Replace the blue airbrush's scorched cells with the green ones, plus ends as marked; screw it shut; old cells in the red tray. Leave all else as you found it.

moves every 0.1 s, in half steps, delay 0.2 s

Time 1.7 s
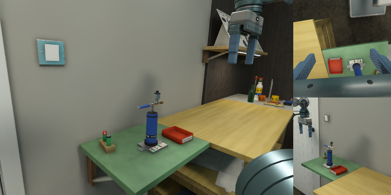C512 R572499376501600500424500435110e580448288

hold
B505500494
B516500479
B530499459
B538498447
R501500502 B536498450
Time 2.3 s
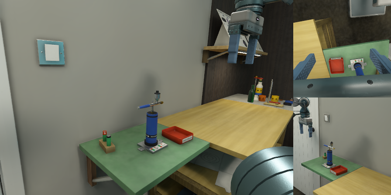C512 R574499379501600500421501438110e577448292

B525499467
hold
R500500497
R499500498
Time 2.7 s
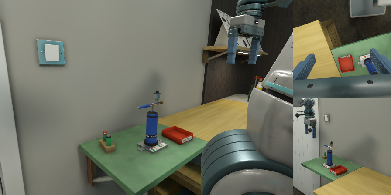C512 R578499386501600500415500447110e572448298

hold
hold
hold
hold
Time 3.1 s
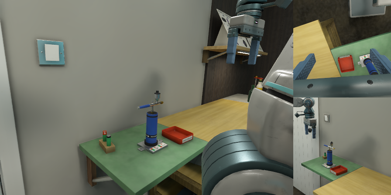C512 R578499385501600500416500446110e572448298

hold
R489500506500498500500
R474500512498496501500
R445500526498490501500
R419500538500484500500
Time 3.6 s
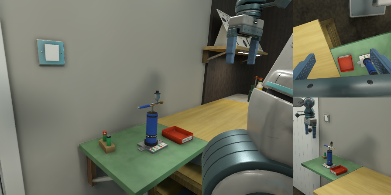C512 R576499386500600500416500445110e572448299

R399500545500480500500
R394500546500480500500
R394500548501480502500
R396500547501480502500
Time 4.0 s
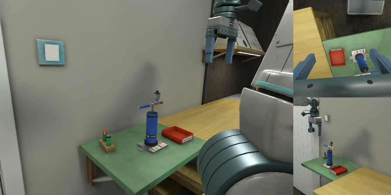C512 R558499394500600499423500436110e566446307

R397506546500480500500
R405514543500482500500
R428520534501486502500
R455522520501492502500
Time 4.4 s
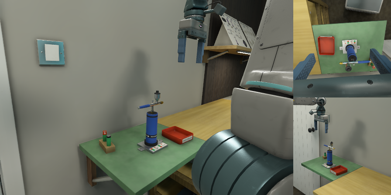C512 R538500403500600499433500426110e564448320

R482514509
R494506502500498500500
hold
hold
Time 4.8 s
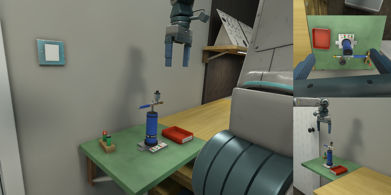C512 R532503406500600500436500424110e564449325

hold
R492500503499486498485
R483500507499466496500
R469500518497430492500
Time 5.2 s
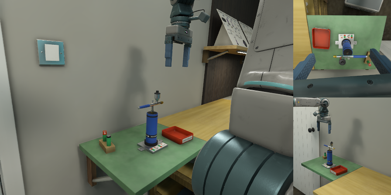C512 R531503406500600499438500422110e565449325

R455500526496400488500
R445502530497382485500
R441504531501378484500e496532568
R443516527504380485500e495528554
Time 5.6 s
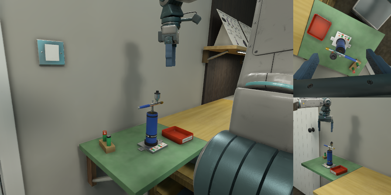C512 R523503411508600500494500400095e567455338

R449536525507390485500
R464572522506420491500
R480596513505454496500
R492588503502482499500
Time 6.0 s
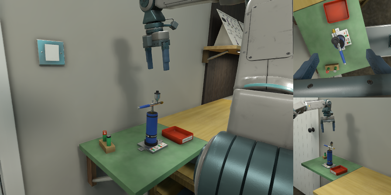C512 R513510416514598511563500422095e568461348

R497558500
R500526500
hold
hold
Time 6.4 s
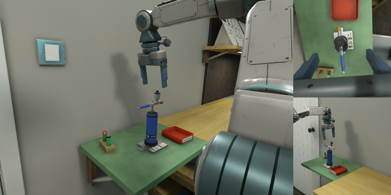C512 R512524416514598513569500428095e570464351

hold
hold
R496510501500498500500
R491524504
R491554504
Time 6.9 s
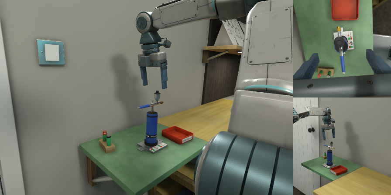C512 R512524417514598513569500428095e570464351

R497578502
R500592500
R500596500501500502474
R499596498
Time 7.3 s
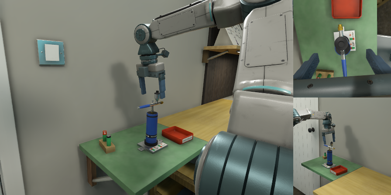C512 R511538417514598513569500428095e571468355

R500590497
R500566500
R498542501
R500518500
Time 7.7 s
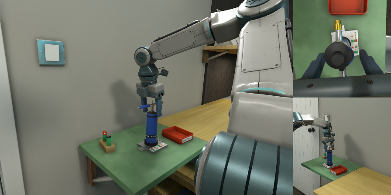C512 R511555417513598514569500428069e572473361

hold
hold
R500498500
R500498500500500500460
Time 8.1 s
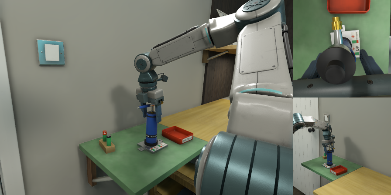C512 R511558417513598514570501428069e573474361

R500498500500500500460
R500500500499500498460
R498500501500498500490
R498500501500498500490
R498500501500500500490
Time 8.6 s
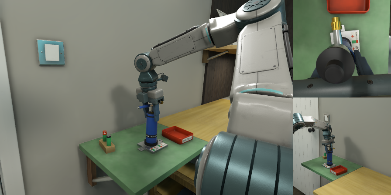C512 R511558417513598514570501428045e573474361

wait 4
R498500501500486500500
R498500501500466500500
R498500501500434500500
R498500501500406500500
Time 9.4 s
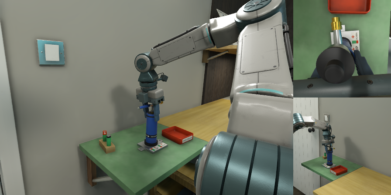C512 R511558417512598515576501435045e574475361

R498500501500390500500
R498500501500392500500
R498500501500416500500
R498500501500444500500
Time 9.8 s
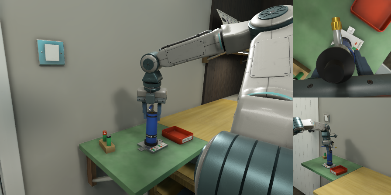C512 R511557417500598519600500497045e584482361

R498500501500472500500
R500500500
hold
hold
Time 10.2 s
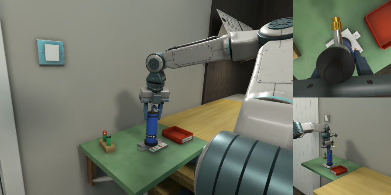C512 R511557417496598519597500523045e588485361

R500500500500502500540
R500500500500502500540
R500500500500500500540
R500500500500500500522
hold
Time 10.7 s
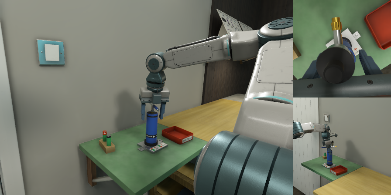C512 R511557417496598519597500522085e588485361

hold
R500492500500504500500
R500478500500508500500
R500452500500530500500
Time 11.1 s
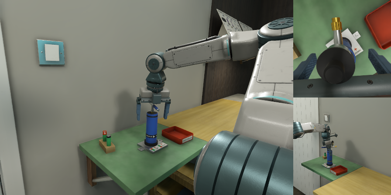C512 R511557417496598519597500522104e588485361

R501424502500564500500
R500414500500594500500
R497426500500612500500
R500454500499618498500
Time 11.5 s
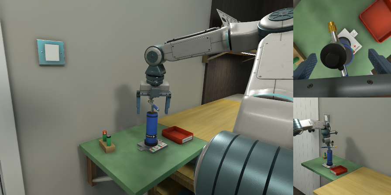C512 R511546417501598519600500492104e581475356

R500478500499622498500
R500494500499622498500
R500500500500622500500
R500500500500620500500
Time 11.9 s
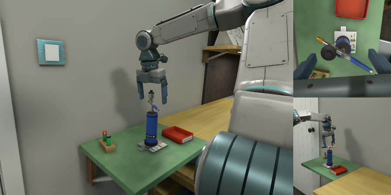C512 R511538417515598512562500422104e567465354

R500498500500620500500
R502498499499622498500
R500500500499622498500
R500500500499620498500
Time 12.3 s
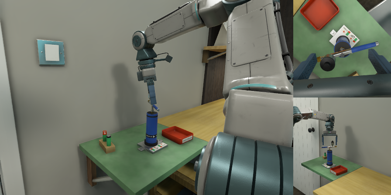C512 R511538417518598497484500401104e559464356

R500500500500620500500e483494497
R502498499500622500500
R500498500500622500500e501492492
R500498500499620498500
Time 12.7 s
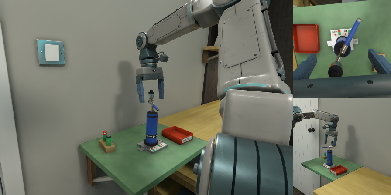C512 R511538417510598484416500446104e555463356

R501500502499620498500e518492484
R502498499500622500500
R500498497500622500500e520484470
R500498500500622500500
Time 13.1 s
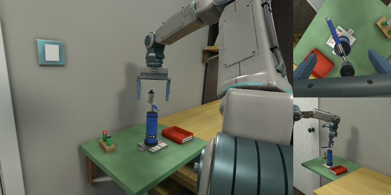C512 R511538417495598482404500527104e558461353

R498500501500620500500e509478461
R500498500500622500500
R499498498500622500500e494474455
R500498500499622498500e490474456
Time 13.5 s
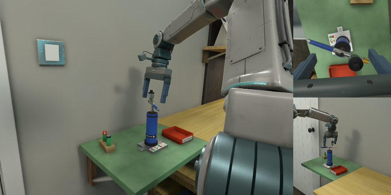C512 R511538417483598492456500590104e559456345

R500500500500620500500
R500508500500620500500
R499526498500622500500
R500542500500606500464
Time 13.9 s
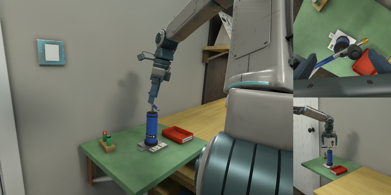C512 R512538417482598508537500593104e554451336

R501548502498578501500e462496499
R502538499498548501500e457496499
R502522499500522500500e469496498
hold
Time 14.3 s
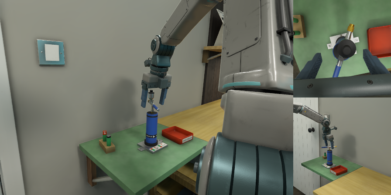C512 R511545417489598516586501551068e546449334

hold
hold
hold
hold
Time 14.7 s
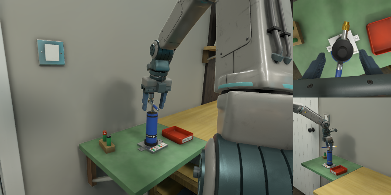C512 R512547417490598517589501546068e544449334

hold
R500506500500498500500
R500516500500496500500
R500532500500490500500e515510521
R500544500500486500500e525516531
